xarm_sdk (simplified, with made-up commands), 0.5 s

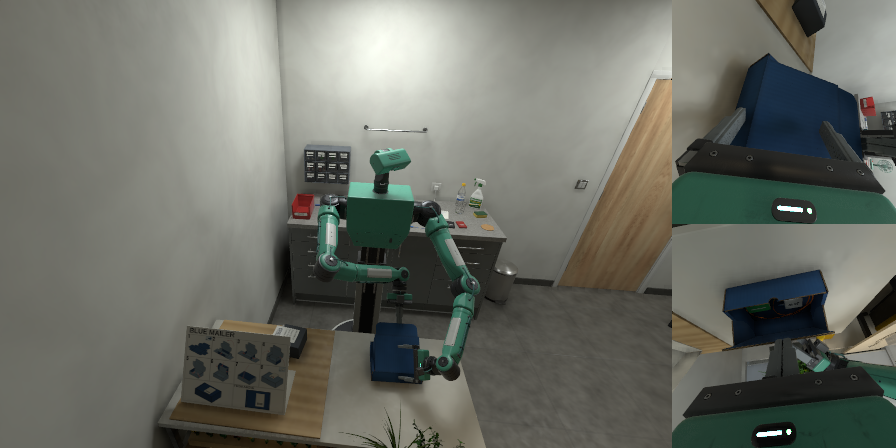R 470 119 1055, 68 3 -74, -5 100 0, 1. L 627 128 977, -43 -73 -53, -74 -5 67, 110. Base. Camera 1514 -89 2122, -87 -8 -49, -10 99 2
right.set_servo_cartesian([470.1, 118.9, 1054.5, -179.9, 42.6, -177.4])
right.set_gripper_position(4)
left.set_servo_cartesian([626.8, 127.5, 977.1, 128.4, -31.4, -53.0])
left.set_gripper_position(850)
base.move(0.0, 0.0, 0.0)

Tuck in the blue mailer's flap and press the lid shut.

right.set_servo_cartesian([475.9, 118.0, 1011.5, -179.8, 42.8, -177.4])
right.set_gripper_position(41)
left.set_servo_cartesian([622.9, 126.4, 975.1, 129.3, -31.8, -53.8])
base.move(0.1, 0.2, 0.0)
